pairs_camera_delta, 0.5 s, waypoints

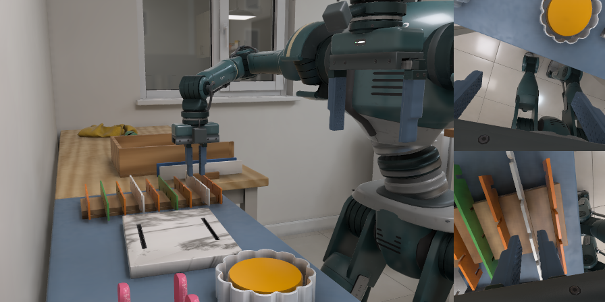R -78 50 1064, 0 98 19, 94 -7 34, 21. L 186 -32 550, 0 98 19, -47 -16 87, 110. Base. Camera 324, 0 -98 -19

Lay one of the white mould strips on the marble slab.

R: position x=+0 y=+31 z=+6 rotation rx=+0.0 ry=+0.0 rz=+0.1 grip=-21 | L: position x=+0 y=+0 z=+0 | base forward=+0 left=+0 turn_left=+0.0
